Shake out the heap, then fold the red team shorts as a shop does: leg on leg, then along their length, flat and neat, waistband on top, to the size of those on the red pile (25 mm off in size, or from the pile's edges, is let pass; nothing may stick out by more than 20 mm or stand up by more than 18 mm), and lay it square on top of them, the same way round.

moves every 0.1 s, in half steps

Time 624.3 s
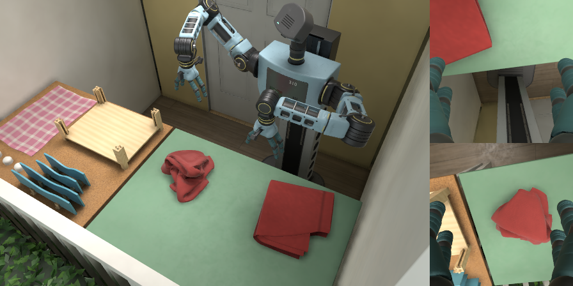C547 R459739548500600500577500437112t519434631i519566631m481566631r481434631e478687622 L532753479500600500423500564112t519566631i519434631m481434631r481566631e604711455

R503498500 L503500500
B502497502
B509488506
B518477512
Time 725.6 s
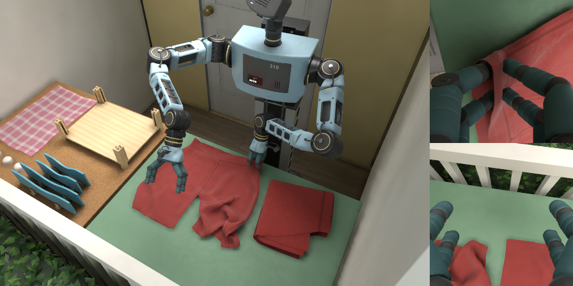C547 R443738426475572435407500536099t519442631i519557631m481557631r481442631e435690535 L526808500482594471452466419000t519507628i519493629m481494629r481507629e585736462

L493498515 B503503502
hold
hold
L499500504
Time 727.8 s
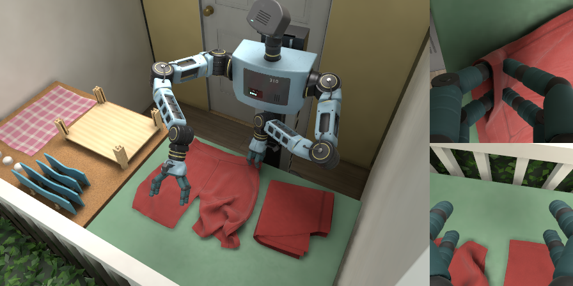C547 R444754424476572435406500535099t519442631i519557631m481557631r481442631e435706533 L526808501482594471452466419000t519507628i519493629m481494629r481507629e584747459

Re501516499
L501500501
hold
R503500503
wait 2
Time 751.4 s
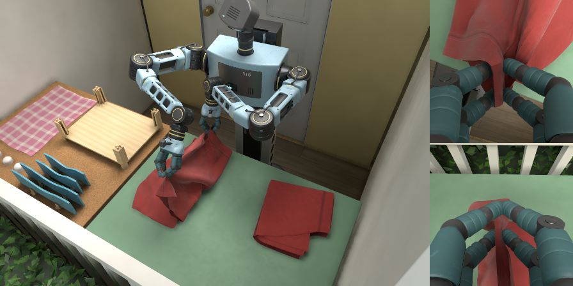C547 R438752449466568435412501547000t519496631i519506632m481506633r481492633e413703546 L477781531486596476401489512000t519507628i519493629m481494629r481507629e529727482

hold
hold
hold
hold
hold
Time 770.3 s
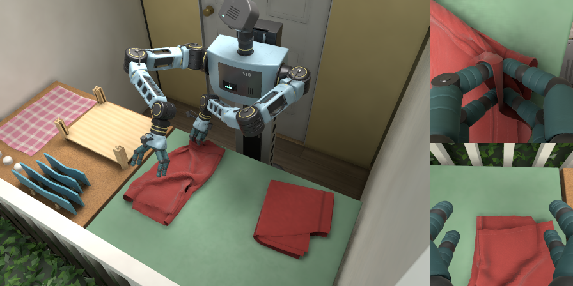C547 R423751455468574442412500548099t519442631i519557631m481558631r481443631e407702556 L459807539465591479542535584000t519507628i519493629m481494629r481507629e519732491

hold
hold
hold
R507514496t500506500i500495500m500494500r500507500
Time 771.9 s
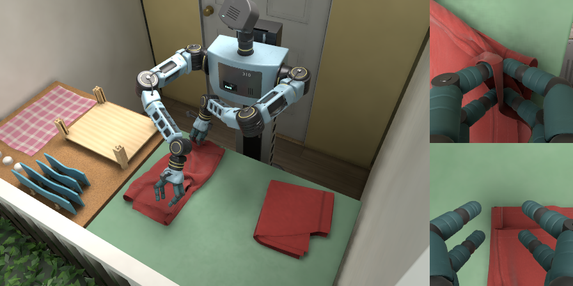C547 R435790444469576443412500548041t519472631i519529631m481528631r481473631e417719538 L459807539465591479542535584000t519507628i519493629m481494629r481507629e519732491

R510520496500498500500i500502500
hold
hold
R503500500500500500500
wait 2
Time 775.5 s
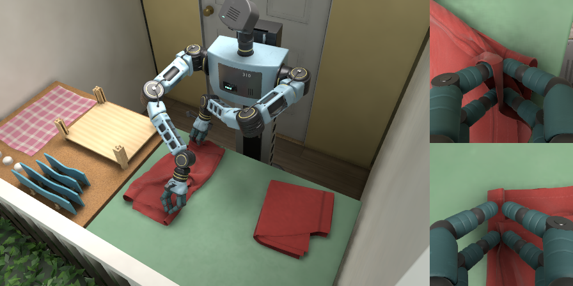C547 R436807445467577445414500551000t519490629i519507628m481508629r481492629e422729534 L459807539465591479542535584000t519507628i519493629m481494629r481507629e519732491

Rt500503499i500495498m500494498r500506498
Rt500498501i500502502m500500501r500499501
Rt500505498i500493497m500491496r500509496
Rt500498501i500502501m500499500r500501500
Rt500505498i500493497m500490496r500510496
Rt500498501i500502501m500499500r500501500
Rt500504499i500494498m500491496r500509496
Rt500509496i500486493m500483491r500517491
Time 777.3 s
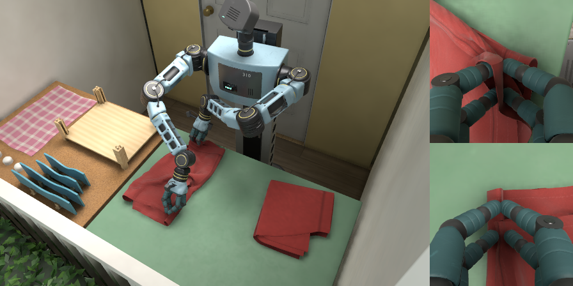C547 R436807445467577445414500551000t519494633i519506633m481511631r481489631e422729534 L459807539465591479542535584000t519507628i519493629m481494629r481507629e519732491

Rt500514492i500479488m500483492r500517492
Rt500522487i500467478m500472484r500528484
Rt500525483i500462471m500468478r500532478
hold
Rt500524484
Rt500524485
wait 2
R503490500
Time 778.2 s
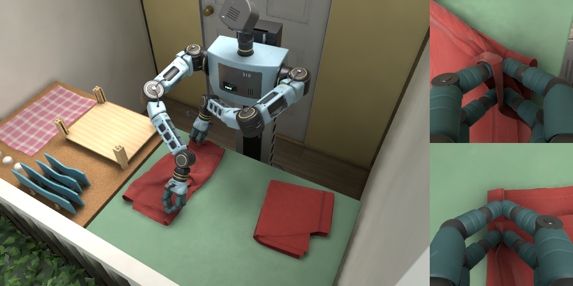C547 R436807445467577445414500551000t519496631i519505632m481508630r481492630e422729534 L459807539465591479542535584000t519507628i519493629m481494629r481507629e519732491

R503482500
R503472497
R504464496
R504458490
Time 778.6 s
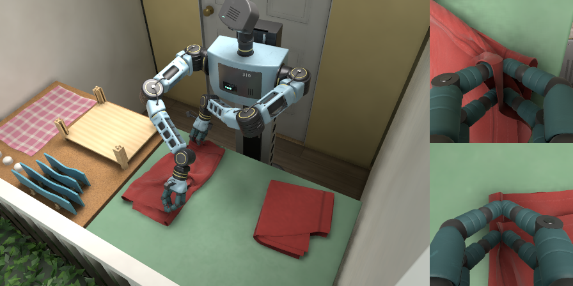C547 R436803444467577445414500551000t519496631i519505632m481508630r481492630e421727534 L459807539465591479542535584000t519507628i519493629m481494629r481507629e519732491

R507458487500498500500
R509462480
R510466473499498501500
R512472463
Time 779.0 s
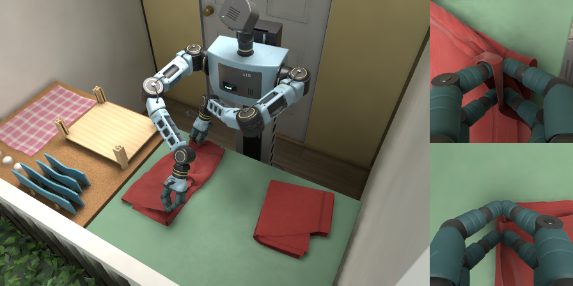C547 R437798441467576444414500551000t519496631i519505632m481508630r481492630e422724534 L459807539465591479542535584000t519507628i519493629m481494629r481507629e519732491

R515476458497500503500
R515484455
R515492455497500503500
R516504459
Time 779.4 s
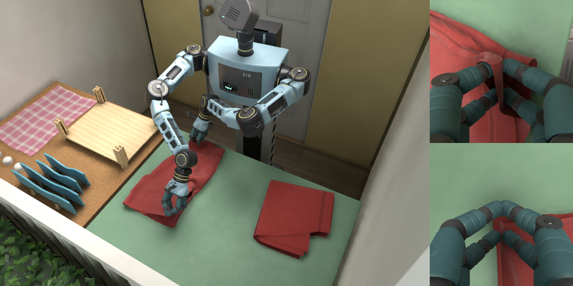C547 R439796434467576444414500551000t519496631i519505632m481508630r481492630e427725530 L459807539465591479542535584000t519507628i519493629m481494629r481507629e519732491

R516512465496500501500
R513516473
R509516480
R506510489
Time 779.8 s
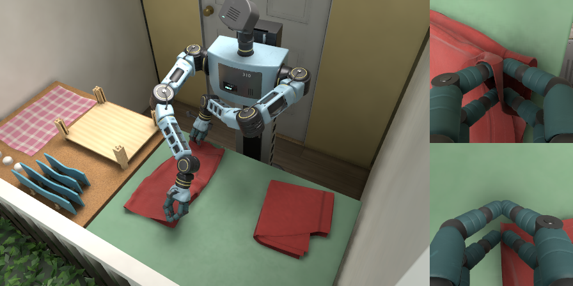C547 R440798429466575443414500551000t519496631i519505632m481508630r481492630e432728527 L459807539465591479542535584000t519507628i519493629m481494629r481507629e519732491

R506506494499500501500
hold
hold
R501498501
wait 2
R499510501
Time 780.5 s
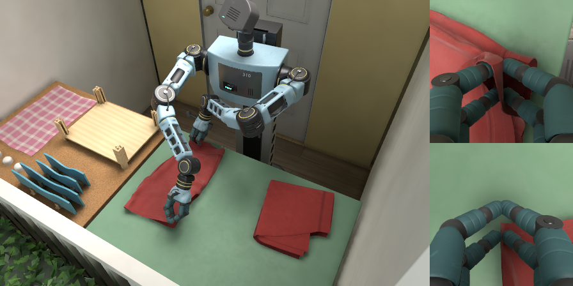C547 R441799429466574443414500551000t519496631i519505632m481508630r481492630e434729527 L459807539465591479542535584000t519507628i519493629m481494629r481507629e519732491

R497522503
R494534503
R493538504
R494538503
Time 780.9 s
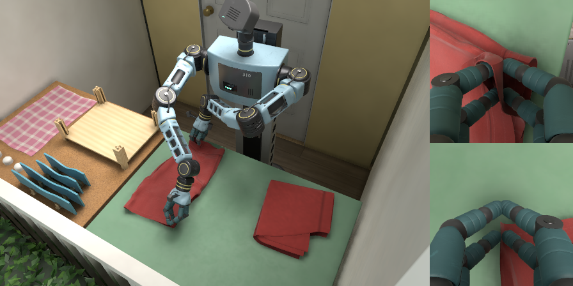C547 R440803429466575443414500551000t519496631i519505632m481508630r481492630e434732527 L459807539465591479542535584000t519507628i519493629m481494629r481507629e519732491

R494532503t500523485i500463472m500469479r500531479
Rt500517490i500471481m500475486r500525486 L501498501
Rt500504497i500490493m500490496r500510496
Rt500495500i500504498m500502501r500498501
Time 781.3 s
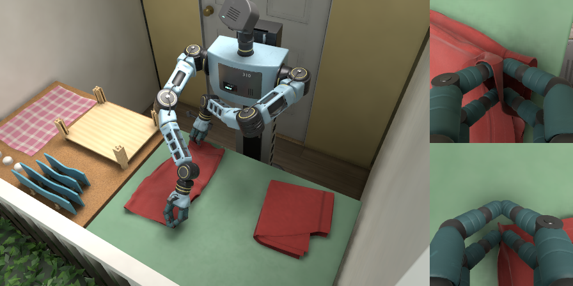C547 R439807429466574443414500551000t519494631i519505632m481508630r481492630e435734526 L459807539465591479542535584000t519507628i519493629m481494629r481507629e519732491

R501500501t500494500i500506499m500503501r500497501
Rm500504501r500496501
Rt500498500m500503500
Rm500501500r500499500
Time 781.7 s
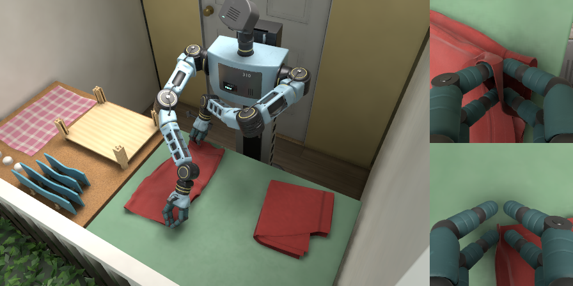C547 R439808429466574443414500551005t519489631i519511631m481512631r481489631e435734526 L459807539465591479542535584000t519507628i519493629m481494629r481507629e519732491

Rt500497500i500504500m500503500r500497500
hold
Rm500502500
hold
Rt500497500i500503500m500503500r500497500
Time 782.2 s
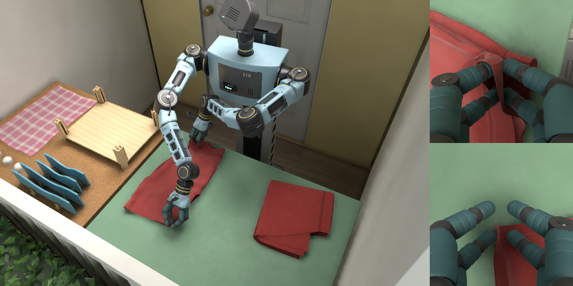C547 R439808429466574443414500551012t519486631i519514631m481514631r481486631e435734526 L459807539465591479542535584000t519507628i519493629m481494629r481507629e519732491

R501496501t500497500i500503500r500497500
R501492501t500495500i500505500m500506500r500494500
R501484501t500496500i500504500
R503474503t500495500i500505500m500505500r500495500
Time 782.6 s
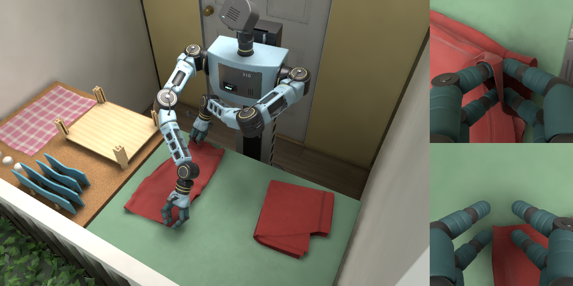C547 R439806429466574443414500551022t519481631i519519631m481519631r481480631e435734527 L459807539465591479542535584000t519507628i519493629m481494629r481507629e519732491

R503458503t500496500i500505500m500504500r500496500
R501440504t500495500i500506500m500505500r500495500
R500418517t500484500i500516500m500516500r500484500
R494400531501500499500t500474500i500526500m500526500r500474500
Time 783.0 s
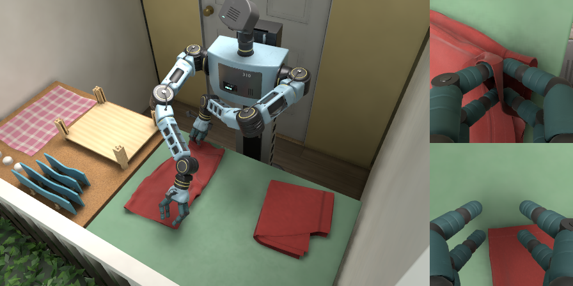C547 R439797430466574442414500551046t519468631i519530632m481530631r481470632e432729527 L459807539465591479542535584000t519507628i519493629m481494629r481507629e519732491

R492386547503500497500t500470500i500532500m500532500r500468500e443422533
R489380558t500479499e440418541
R489380563506500497500t500489499i500513499
R488382568506500497500r500495499
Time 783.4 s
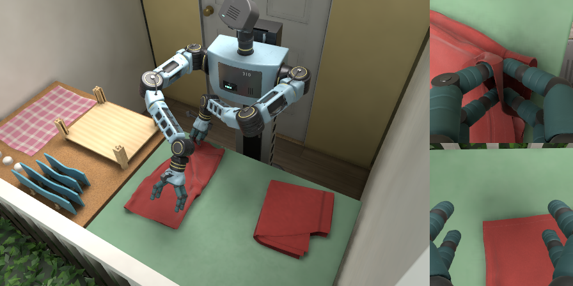C547 R437779438467576443414500551098t519443631i519557632m481557632r481443632e422717533 L459807539465591479542535584000t519507628i519493629m481494629r481507629e519731492

R486386572506500497500
R485388576507500496500
R482392582507500496500
R482394585507500496500
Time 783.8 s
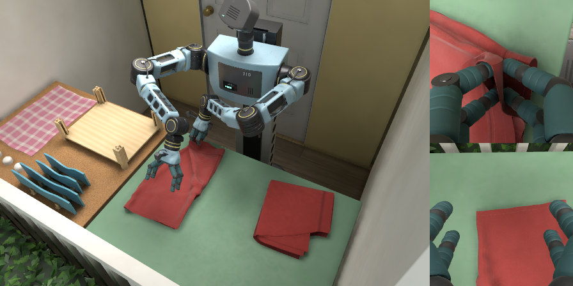C547 R434762450469578445414501551099t519442631i519558631m481558631r481442631e414707543 L459807539465591479542535584000t519507628i519493629m481494629r481507629e519731492

R482402585509500497500
R482412582
R485426573507500499500
R486440561
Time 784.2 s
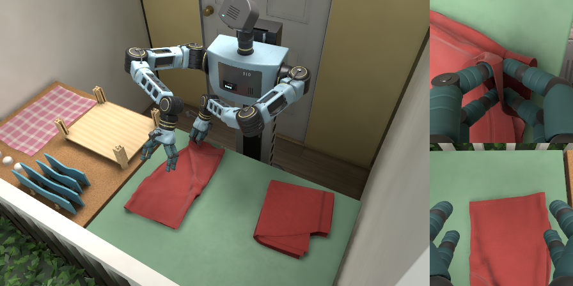C547 R431749462470580448414500550099t519442631i519558631m481558631r481442631e408701554 L459807539465591479542535584000t519507628i519493629m481494629r481507629e519731491

R491460542e490480535
Re495488518
hold
R503496503501502499500
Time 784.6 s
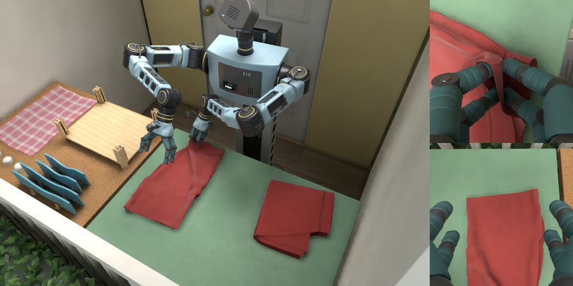C547 R430746466470580449414500550099t519442631i519558631m481558631r481442631e406699559 L459807539465591479542535584000t519507628i519493629m481494629r481507629e519731491

hold
hold
L503500503
L504502507
L505504511e499512504
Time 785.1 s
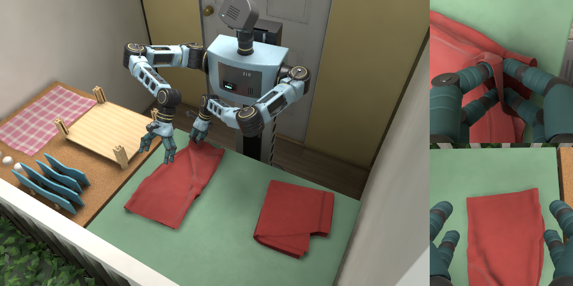C547 R430745466470581449414500551099t519442631i519558631m481558631r481442631e406699559 L459807539465591479542535584000t519507628i519493629m481494629r481507629e519732492

L505506517e498522507
L505506517
L505506517
hold
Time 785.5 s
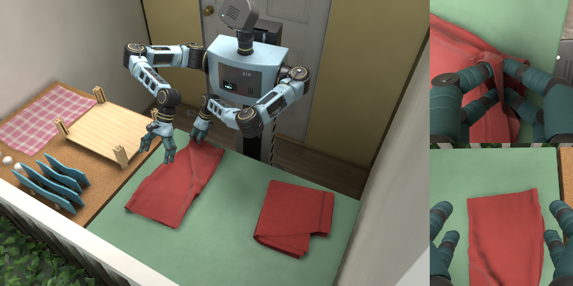C547 R430745466470581449414500551099t519442631i519558631m481558631r481442631e406699559 L459808541465591479541535584000t519507628i519493629m481494629r481507629e519734493

hold
hold
hold
hold
L501498499 B499500499
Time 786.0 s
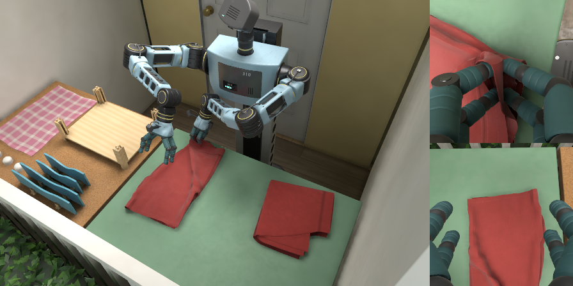C547 R430745466470581449414500551099t519442631i519558631m481558631r481442631e406699559 L460809542465591479542535584000t519507628i519493629m481494629r481507629e519735493

L500498494 B497500499
L497498489 B495500498
L496498484500498500500 B493501497
L495498477 B491501495
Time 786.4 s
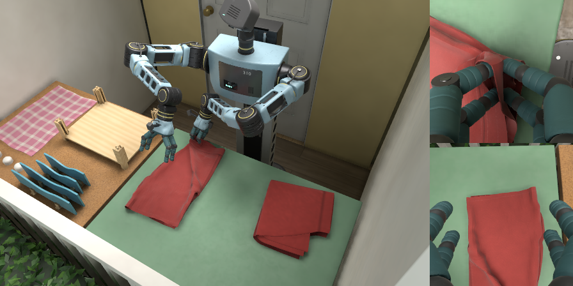C547 R430746469470581449414500552099t519442631i519558631m481558631r481442631e407699561 L460808543465591479542535584000t519507628i519493629m481494629r481507629e519734494

L493500473 B489501495
L491500467500496500500 B488501494
L489500463 B486501494
L488498459500496500500 B485501493
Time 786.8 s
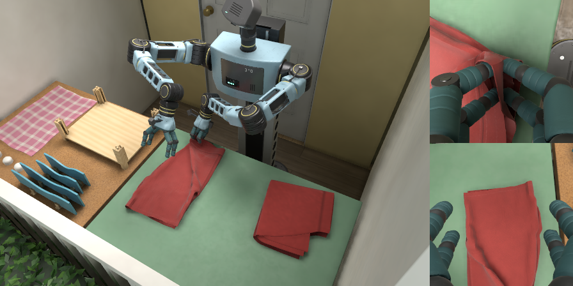C547 R431746475469581450415500553099t519442631i519558631m481558631r481442631e409699567 L460809543465591479542535584000t519507628i519493629m481494629r481507629e522734497

L488498456 B484501493
L488498456499496501500 B484501492
L487498455499496501500 B484501492
L485498453 B484501492
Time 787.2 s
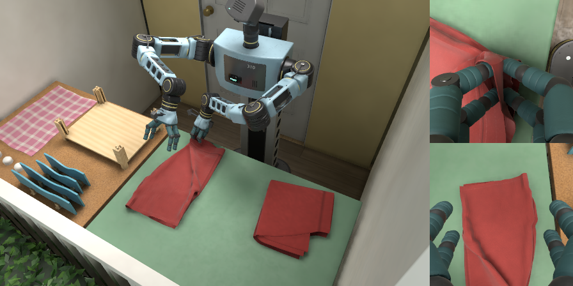C547 R432745483468581451417500555099t519442631i519558631m481558631r481442631e412699576 L460808543465591479542535584000t519507628i519493629m481494629r481507629e526733500

L485498453500496500500 B483501492
L487498455500496500500 B484501493
L488498456 B485501493
L488500459500496500500 B486501493
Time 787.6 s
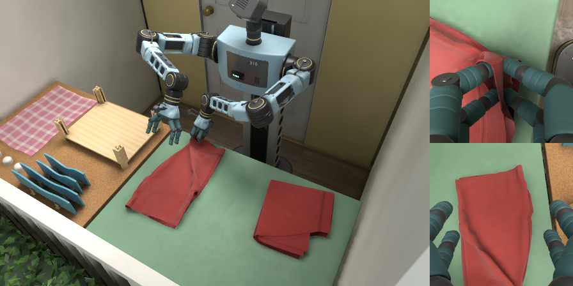C547 R433745491467581451418500557099t519442631i519558631m481558631r481442631e416699584 L460808543465591479542535584000t519507628i519493629m481494629r481507629e529732503

L489500460 B487501494
L489498466 B488501495
L492498469499498501500 B490501495
L493498476499498501500 B492501496
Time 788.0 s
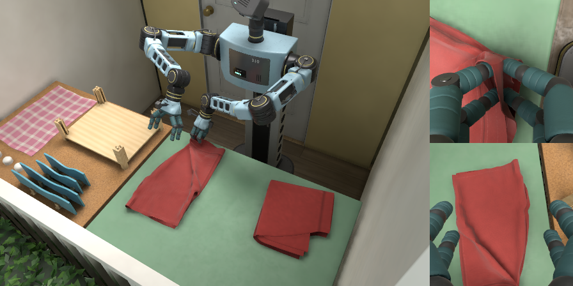C547 R434745496466581452419500558099t519442631i519558631m481558631r481442631e418699590 L460808543465591479542535584000t519507628i519493629m481494629r481507629e532732506

L495498480 B494500497
L497500486500498500500 B496500498
hold
hold
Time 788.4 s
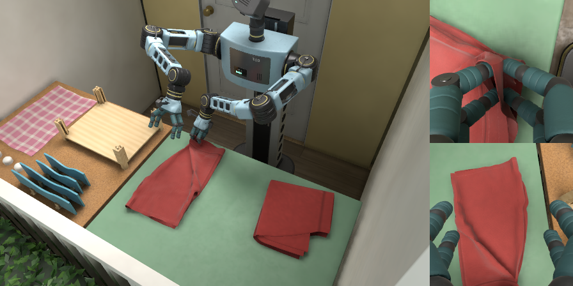C547 R434745498466581452419500559099t519442631i519558631m481558631r481442631e419699592 L459809542465591479542535584000t519507628i519493629m481494629r481507629e533731507

hold
hold
hold
L501498501
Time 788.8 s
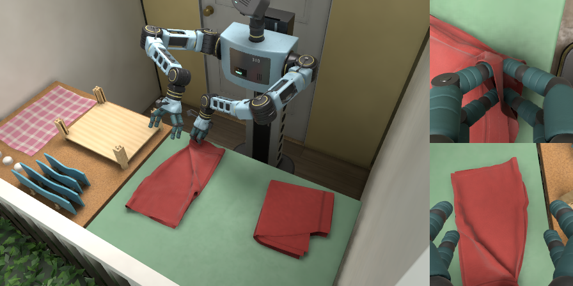C547 R434745498466581452419500559099t519442631i519558631m481558631r481442631e419699592 L460809542465591479542535584000t519507628i519493629m481494629r481507629e533731507

hold
hold
L504498501493500504500
L504498501487498510500t499484492i500526483m500525484r500474483
L504498504479498515500t499487494i500522487m500521488r500478487
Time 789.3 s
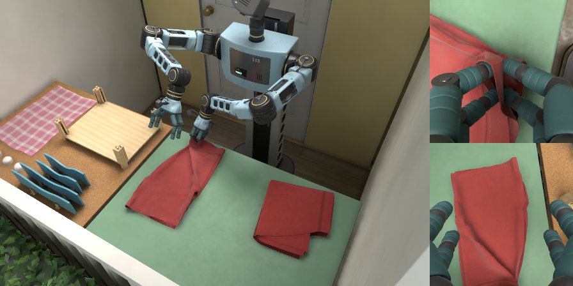C547 R434745498466581452419500559099t519442631i519558631m481558631r481442631e419699592 L459808542464590476541538583000t519507628i519493629m481494629r481507629e532731507

L506500506474496517500t500489495i500520488m500519489r500480488
L506502509469496516500t500492497i500515492m500513493r500486492
L507502510467496515500t500501500i500502498m500501499r500498498
L507500513469496514500t500507502i500493501m500492502r500507501
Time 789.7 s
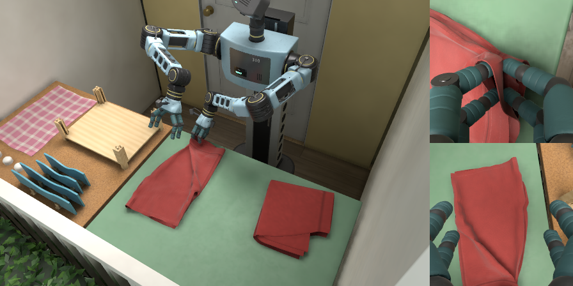C547 R434745498466581452419500559099t519442631i519558631m481558631r481442631e419699592 L460809543457582462535553577000t519508628i519492630m481494629r481508630e529731511

L508496514472496511500t499509503i500491502m500489503r500509502
L510494516476496509500t499508503i500491502m500489503r500509502
L512488519483496508500t500504501m500494501r500505501
L517482523489498505500i500498500
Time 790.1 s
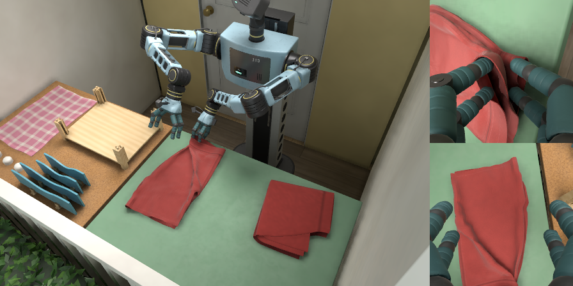C547 R434745498466581452419500559099t519442631i519558631m481558631r481442631e419699592 L461808545454574451531565569017t518517631i519484631m481483631r481517631e525732516

L519474529t500501500i500498500m500499500r500501500
L522464531t500501500i500499500m500499500
L523454536t500503500i500497500m500497500r500503500
L522444534503500497500
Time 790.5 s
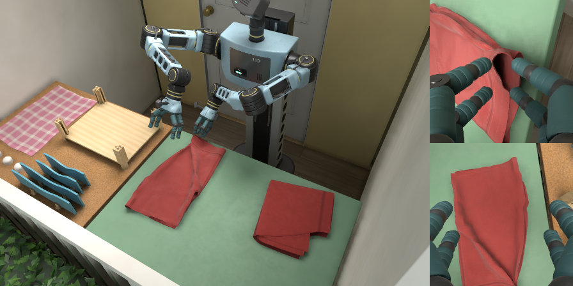C547 R434745498466581452419500559099t519442631i519558631m481558631r481442631e419699592 L464803549453572449530567568020t519518631i519482631m481482631r481518631e524730518

L519438531504500496500r500502500
L515452521504500496500
hold
hold
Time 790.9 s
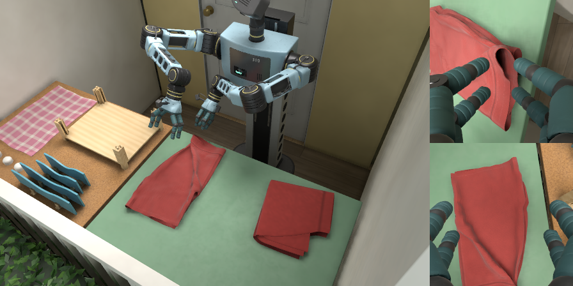C547 R434745498466581452419500559099t519442631i519558631m481558631r481442631e419699592 L466795553454574451531565569024t519520631i519480631m481480631r481520631e524727517

hold
hold
hold
R504494501 L503494500
R504482501e500484500 L503480500e503488497
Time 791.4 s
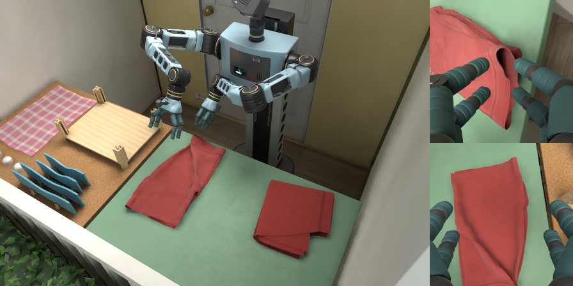C547 R434745498466581452419500559099t519442631i519558631m481558631r481442631e419699592 L466795553454574451531565569024t519520631i519480631m481480631r481520631e524726517

R503462500e501466499 L503462500e503470497
R503444500e501450499 L503444500e503454497
R503434500e501444499 L503434500e503442497
R504434501e500444500 L503436500e501442499
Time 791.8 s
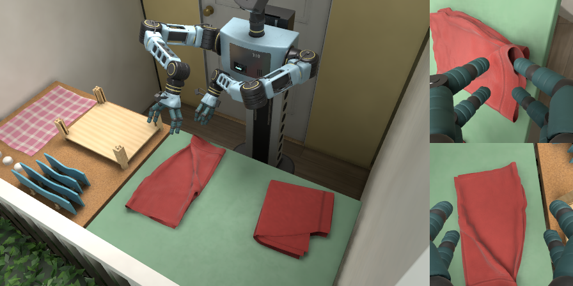C547 R434737498466581452419500558099t519442631i519558631m481558631r481442631e419692592 L466786553454574451531565569024t519520631i519480631m481480631r481520631e524721517

R503440503e500444500 L501440501e501442499
R501446501e499446499 L501446501e500446500
R501456501e499448499 L501456501e499448501
L503472500
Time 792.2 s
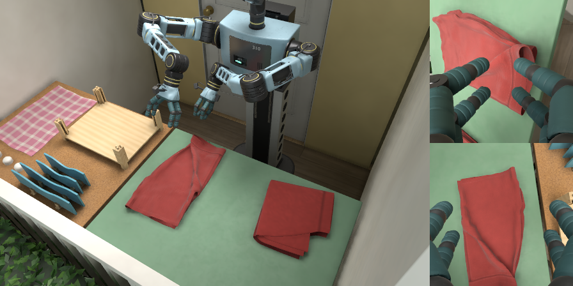C547 R434729498466581452419500559099t519442631i519558631m481558631r481442631e419684593 L466778553454574451531565569024t519520631i519480631m481480631r481520631e524712517

R504486501
hold
hold
Rt500502500i500499500r500501500 Lt500501500i500499500m500499500r500501500
R503498503t500513500i500488500m500489500r500512500 L510498496504496501500t500508500i500492500m500492500r500508500
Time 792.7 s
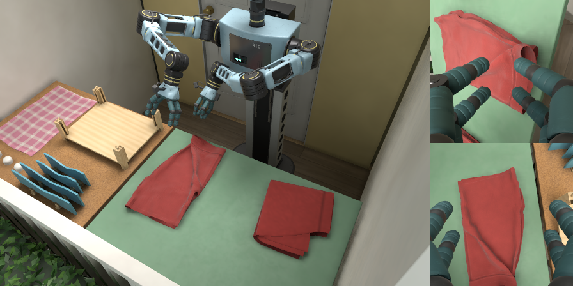C547 R434728498466581452419500559099t519443631i519557631m481558631r481442631e419681592 L466777553454574451531565569024t519520631i519480631m481480631r481520631e524710517

R500500506500502497500 L516498490507490504500
R498502510500504494500t500512500i500489500m500489500r500511500 L526498481511482506500
R496504513502506493500t500512500i500489500m500490500r500511500 L532500472515476507500
R495506518500508492500t500512500i500489500m500489500r500511500 L539500465520468509500
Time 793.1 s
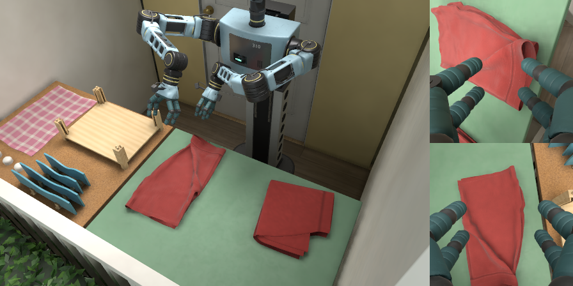C547 R434729499467582453420502560069t519459631i519544631m481545632r481456631e419682593 L469777551456576451524562574039t519528631i519472631m481472631r481528631e526710514

R494510523500510492500t500512500i500489500m500489500r500511500 L545502460522464512500
R494512525502510490500t500505500i500489500m500489500r500511500 L547502457525460512500
R495514527502510490500t500505500i500495500m500489500r500506500 L550502457527458513500
R497516528500510489500i500495500m500495500r500505500 L549502458527458513500
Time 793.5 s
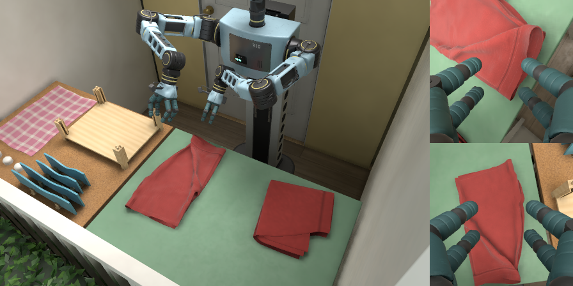C547 R432731502469583455423506564047t519469631i519532631m481533632r481468631e417683596 L476778544461579453505552585040t519528631i519472631m481472631r481528631e533712507

R498518530500510489500t500501500i500498500r500502500 L547504460527458513500
R499522531502510487500t500505499i500491498m500493498r500508498 L544504463527458513500
R501522530502510487500t500501500i500499500m500498500r500501500 L543504464527458513500
R501524530502510487500t500504500i500494499m500493499r500506499 L540504467527458513500
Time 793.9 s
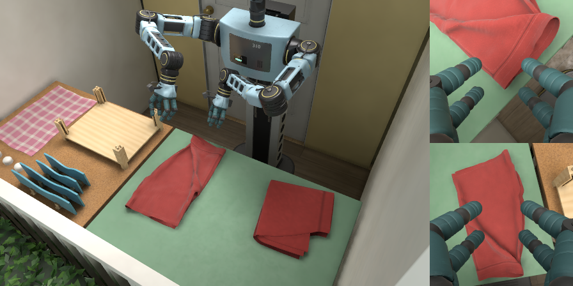C547 R432734507472586456427511568038t519473631i519527631m481527631r481473631e415685600 L483779538465583457481539590040t519528631i519472631m481472631r481528631e542715500

R504524530502510490500t500499500i500501500m500501500r500499500 L537506470527458513500
R504526530502512490500t500499500i500501500r500499500 L534506472527458513500
R507526530502512490500 L530506474527456513500
R507528530502514487500 L529506478524456513500
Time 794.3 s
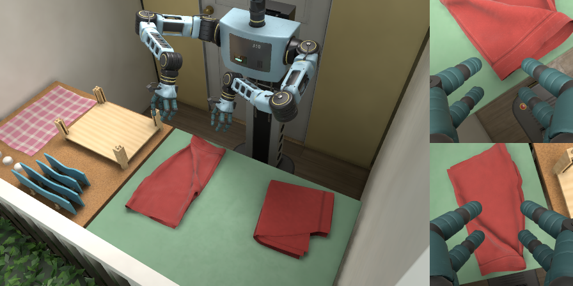C547 R432738511474587459432514572039t519473631i519527631m481527631r481472631e414687604 L488780534468587462459523588040t519528631i519472631m481472631r481528631e551719495

R508528531500518486500 L526506481521456513500e545532489
R509532533500522486500 L523508483518454513500
R512534536500526486500 L521508485518452513500
R515538538500526486500 L523510486518452513500
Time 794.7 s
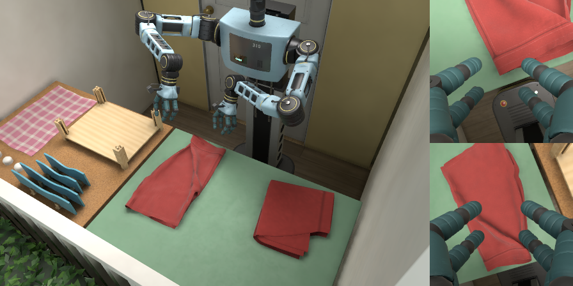C547 R433743516477589461441519579039t519472631i519528631m481528631r481472631e413689607 L491781531471589465437510577040t519528631i519472631m481472631r481528631e558723494

R516542540500528486500 L523512486517452514500
R518546541500528486500 L521512488515452513500
R519548543500528486500 L520512489515452513500
R520548544500528486500 L519514490515452513500
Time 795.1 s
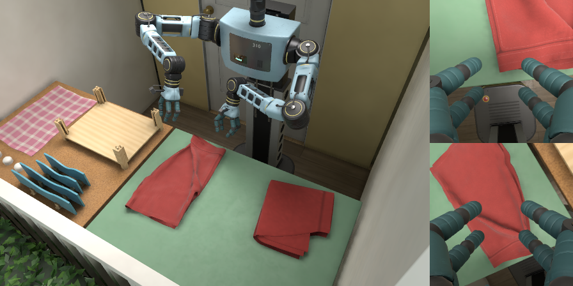C547 R435750523478591464456523587039t519472631i519528631m481528631r481472631e412692609 L494783529474590466419499558040t519528631i519472631m481472631r481528631e562728494

R522550546500528486500 L517514492515452513500
R523550544500528486500 L517514492515452513500
R525552543500528486500 L516514493517452512500
R526552541500528486500e498512510 L514514495515452513500
